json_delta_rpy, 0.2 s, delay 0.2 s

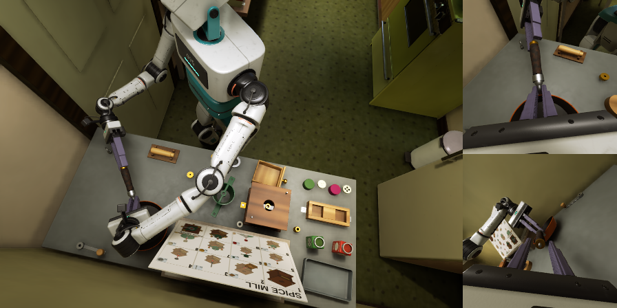R 546 84 950, 23 95 -23, 39 -30 -87, 46. L 580 223 913, -16 -65 -74, -97 23 0, 11. Base. Camera 408 559 1866, -25 -28 -93, -82 57 5

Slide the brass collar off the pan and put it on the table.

{"right": {"position": {"x": 0.3, "y": -0.1, "z": 0.5}, "rotation": {"roll": 0.4, "pitch": -0.3, "yaw": 0.0}, "grip": 0.00}, "left": {"grip": 0.00}}
